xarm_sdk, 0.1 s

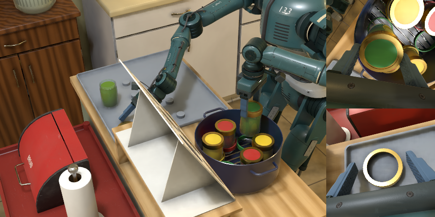R 713 -9 30, 77 -1 -64, 0 -100 1, 88. L 385 278 190, 1 0 -100, 86 51 1, 71. Base. Camera 1102 1337 1141, -29 -74 -60, -91 40 -5
right.set_servo_cartesian([712.9, -9.1, 30.4, 178.9, -50.3, 0.8])
right.set_gripper_position(679)
left.set_servo_cartesian([384.5, 278.0, 190.2, 179.5, 0.2, 120.4])
left.set_gripper_position(547)
base.move(0.0, 0.0, 0.0)

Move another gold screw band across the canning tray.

right.set_servo_cartesian([713.6, -9.5, 25.1, 179.3, -50.7, 0.5])
right.set_gripper_position(447)
left.set_servo_cartesian([383.7, 277.4, 157.2, 179.5, 0.2, 120.4])
left.set_gripper_position(451)
base.move(0.0, -0.3, 0.0)
